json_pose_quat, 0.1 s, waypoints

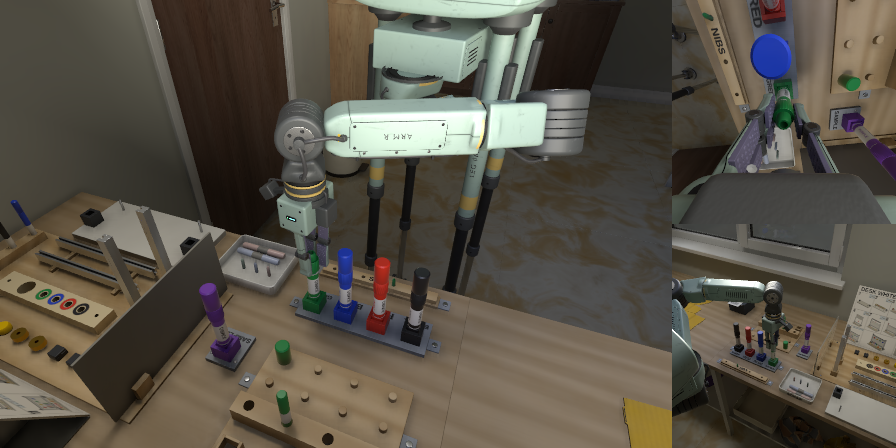R 629 23 870, 0 0 -100, 100 8 0, 23. Base. Camera 1020 357 1355, -64 -46 -62, -57 82 -2
{"arm": {"position": [0.629, 0.023, 0.870], "rotation": [0.000, -0.679, -0.734, -0.002], "gripper": 0.023}, "base": [0.000, 0.000, 0.000]}

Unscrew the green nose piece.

{"arm": {"position": [0.629, 0.023, 0.872], "rotation": [-0.003, -0.373, -0.928, 0.000], "gripper": 0.000}}
